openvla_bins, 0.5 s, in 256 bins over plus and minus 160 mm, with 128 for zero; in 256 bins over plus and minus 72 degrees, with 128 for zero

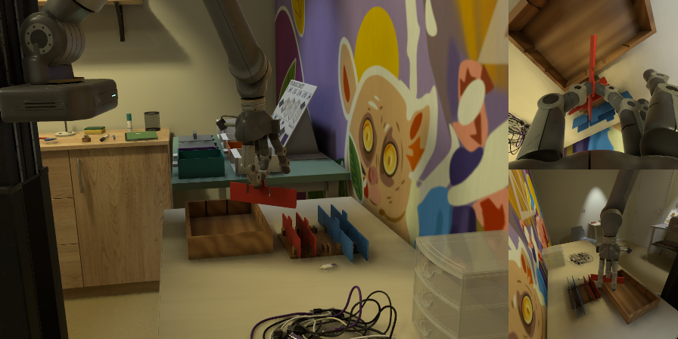R 12 23 1272, 8 95 30, 46 -30 83, 0, tips 0 -12 175, 30 94 176, 0 9 177, -30 100 174. Camera 482, -2 -97 -24

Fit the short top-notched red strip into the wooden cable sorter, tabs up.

55 136 149 128 73 110 0 128 128 128 128 128 128 128 128 128 128 128 128
